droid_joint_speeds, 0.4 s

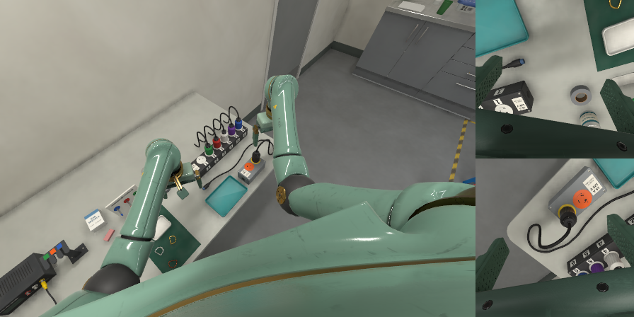R joints 30 -8 18 83 109 140 108, 472 -281 269, 0 0 -100, 0 100 0, 110. L joints 19 -5 -26 83 50 -128 73, 405 70 206, 0 0 -100, 0 100 0, 110. Torso joints 565. Base. Camera 84 -23 810, 53 -18 -83, -32 -95 0

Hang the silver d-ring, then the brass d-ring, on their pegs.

[0.01, 0.01, -0.03, 0.07, -0.08, 0.13, -0.09, 0.00, -0.01, -0.03, 0.04, 0.07, 0.01, -0.10, 0.02, 0.00, -0.084, 0.000, 0.000, 0.000]
